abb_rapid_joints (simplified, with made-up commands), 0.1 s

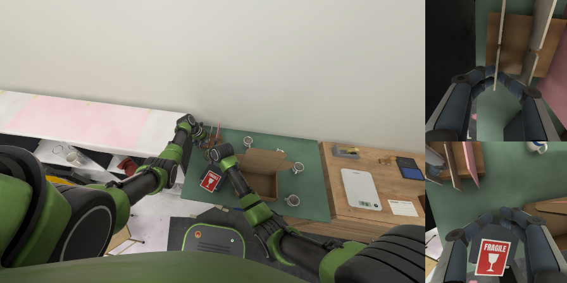R joints -35 6 87 15 -63 118, 503 47 127, 30 -20 -93, -8 -98 18, 13, tips 0 -15 145, 12 14 147, -12 14 147. L joints 0 27 47 38 -73 76, 621 168 58, 9 7 -99, -1 -100 -7, 0, tips 0 9 146, 12 -8 147, -12 -8 147. Torso joints 794. Base. Camera 101 11 984, 51 8 -86, 15 -99 0
T_ROB_R: MoveAbsJ [-34.7,6.4,86.8,15.3,-62.7,117.7], v10, fine, tool0;
T_ROB_R: g_MoveTo 12.6;
T_ROB_R: Set_thumb [0.0,-15.3,145.4];
T_ROB_R: Set_index [11.5,14.4,146.9];
T_ROB_R: Set_middle [-11.5,14.4,146.9];
T_ROB_L: MoveAbsJ [0.2,26.6,47.1,37.8,-73.3,76.3], v10, fine, tool0;
T_ROB_L: g_MoveTo 0.0;
T_ROB_L: Set_thumb [0.0,8.9,145.8];
T_ROB_L: Set_index [11.5,-8.1,147.0];
T_ROB_L: Set_middle [-11.5,-8.2,147.0];
Set_torso [794.2];
Set_base [0.0,0.0,0.0];

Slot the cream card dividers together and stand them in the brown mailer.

T_ROB_R: g_MoveTo 13.2;
T_ROB_R: Set_thumb [0.0,-15.8,146.0];
T_ROB_R: Set_index [11.5,14.2,146.5];
T_ROB_R: Set_middle [-11.5,14.2,146.5];
T_ROB_L: MoveAbsJ [0.2,26.7,47.0,37.8,-73.3,76.3], v10, fine, tool0;
T_ROB_L: Set_thumb [0.0,-6.1,137.8];
T_ROB_L: Set_index [11.5,3.9,141.0];
T_ROB_L: Set_middle [-11.5,3.8,141.0];
Set_base [0.1,0.1,0.0];
